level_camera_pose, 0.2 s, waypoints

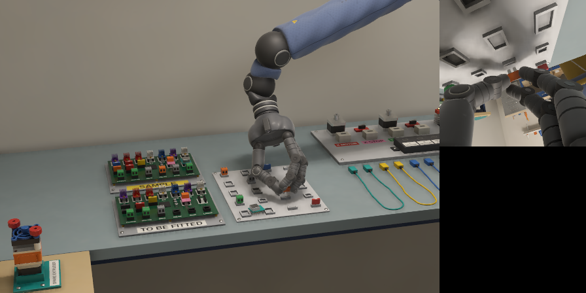R 141 736 1515, 19 68 -70, 94 -33 -7, 1, tips 0 -14 176, 15 18 178, -15 0 174. Base. Camera 774, 0 39 92, 100 1 0
R535684629519568430594467493001t500500500i500500500m500500500 B500500500

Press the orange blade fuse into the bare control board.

R535684629518563425594466494000t500514494i500481492m500496498
